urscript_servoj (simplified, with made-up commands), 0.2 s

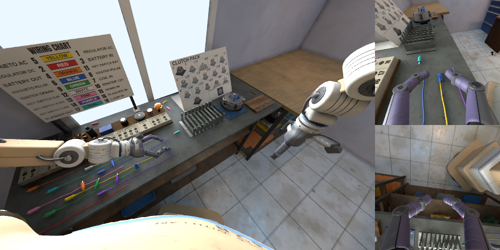R joints 110 42 -103 114 -83 12 27, 360 -281 950, -1 0 -100, -71 71 0, 24, tips 0 -21 146, 0 20 147. L joints 60 65 -107 119 7 -10 144, 386 170 858, 52 -70 -50, -82 -56 -6, 32, tips 0 24 146, 0 -24 146. Torso joints 490. Base. Head 8 49. Camera 99 11 1356, 64 9 -76, 14 -99 0
right: servoj([1.9158, 0.7258, -1.8061, 1.9947, -1.4565, 0.2117, 0.4693])
right: rq_move(207)
right: set_thumb([0.000, -0.021, 0.146])
right: set_index([0.000, 0.020, 0.147])
left: servoj([1.0550, 1.1301, -1.8699, 2.0815, 0.1224, -0.1689, 2.5130])
left: rq_move(190)
left: set_thumb([0.000, 0.024, 0.146])
left: set_index([0.000, -0.024, 0.146])
set_torso([0.490])
set_base([0.000, 0.000, 0.0000])
set_head([0.1394, 0.8605])

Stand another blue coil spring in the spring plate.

left: servoj([0.9517, 1.0763, -1.8631, 2.0822, 0.2650, -0.2619, 2.5244])
left: set_thumb([0.000, 0.025, 0.146])
set_base([0.000, 0.000, -0.0001])
